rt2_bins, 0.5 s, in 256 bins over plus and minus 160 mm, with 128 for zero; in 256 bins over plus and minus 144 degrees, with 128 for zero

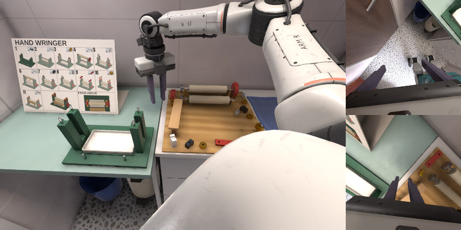R 511 -394 968, 0 1 -100, -32 -95 -1, 32. L 335 285 1177, 0 0 -100, 0 -100 0, 128. Base. Head -48 42. Camera 126 -62 1333, 50 -55 -67, -74 -67 0

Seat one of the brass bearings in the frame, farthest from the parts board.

0 128 70 114 128 128 111 191 128 128 128 128 128 128 0 128 128 128 128 128
